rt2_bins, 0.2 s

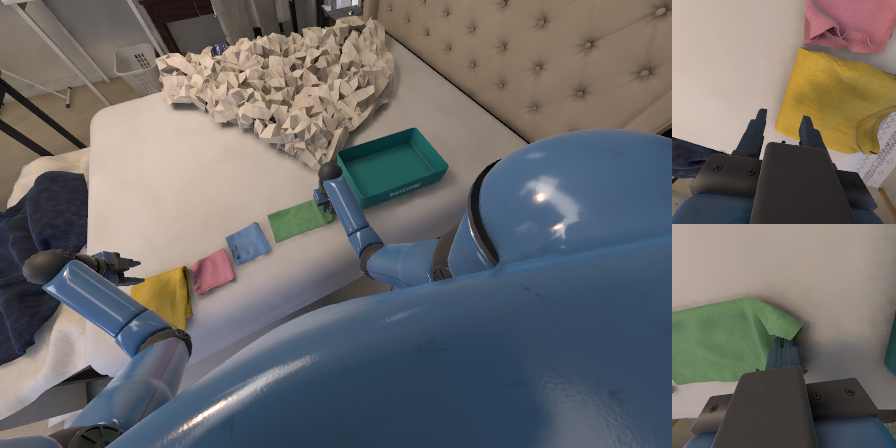R 551 -217 27, 9 7 -99, -7 -99 -8, 3. L 555 446 110, 21 -7 -97, -98 3 -21, 48. Base. Camera 89 -29 808, 42 -22 -88, -45 -89 0

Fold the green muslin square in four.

0 128 128 138 119 125 128 241 128 128 128 128 128 128 125 128 128 128
